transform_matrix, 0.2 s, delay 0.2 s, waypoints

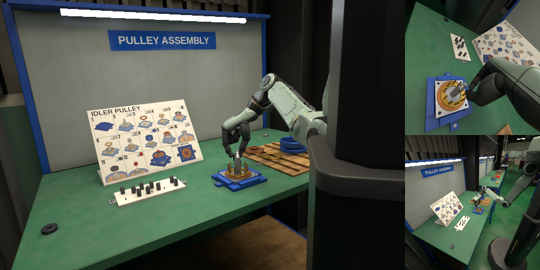R 445 334 81, -1 5 -100, -16 99 5, 1, tips 20 42 148, 22 70 150, 8 54 76, -13 51 68. Base. Camera -360 150 352, 91 34 -23, 33 -94 -7
matrix: -0.987 -0.160 -0.007 0.445 -0.160 0.986 0.046 0.334 0.000 0.047 -0.999 0.081; gripper: 0.001; thumb: 0.020 0.042 0.148; index: 0.022 0.070 0.150; middle: 0.008 0.054 0.076; ring: -0.013 0.051 0.068
base: 0.000 0.000 0.000

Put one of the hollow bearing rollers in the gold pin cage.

matrix: -0.987 -0.160 -0.007 0.445 -0.160 0.986 0.047 0.334 0.000 0.047 -0.999 0.074; gripper: 0.000; thumb: 0.021 0.050 0.146; index: 0.022 0.061 0.148
base: 0.000 0.000 -0.001
